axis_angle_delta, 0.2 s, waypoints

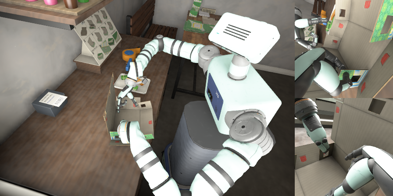R 525 -25 100, -24 44 -86, 88 47 0, 59, tips 12 -10 103, 13 87 104, 5 36 62. L 553 94 56, 38 0 -93, 0 100 0, 0, tips 15 -32 91, 16 -41 92, 6 -37 53. Base. Camera 485 507 725, -7 -70 -71, -100 2 8

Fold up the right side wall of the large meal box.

right position: -0.4 -15.0 0.0; rotation: 0.88 0.43 -0.17 19.8; gripper: 6.0; thumb: 0.0 0.0 0.0; index: 0.0 0.2 0.0; middle: -0.1 0.0 0.0
left position: 0.0 -0.2 0.0; rotation: 0.43 0.90 -0.03 0.4; thumb: 0.3 -1.9 -1.4; index: 0.5 1.8 -1.7; middle: 0.0 0.0 0.0
base: 0.0 0.0 0.0
